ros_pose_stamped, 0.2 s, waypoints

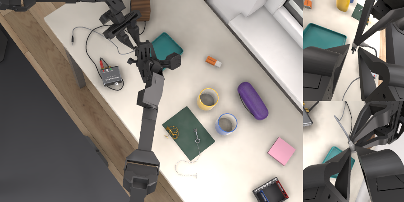R 505 52 986, 27 72 -64, 29 57 77, 9. L 504 77 975, -1 -80 -60, -98 -11 15, 19. Camera 116 -376 2449, 20 17 -96, 79 -61 6
right_pose: {position: {x: 0.5048, y: 0.0520, z: 0.9857}, orientation: {x: 0.192, y: 0.885, z: 0.421, w: 0.059}}
right_gripper: {position: 0.0094}
left_pose: {position: {x: 0.5039, y: 0.0773, z: 0.9747}, orientation: {x: 0.688, y: -0.572, z: 0.283, w: 0.346}}
left_gripper: {position: 0.0186}

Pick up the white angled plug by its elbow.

right_gripper: {position: 0.0046}
left_pose: {position: {x: 0.5040, y: 0.0771, z: 0.9751}, orientation: {x: 0.687, y: -0.572, z: 0.284, w: 0.346}}
left_gripper: {position: 0.0247}
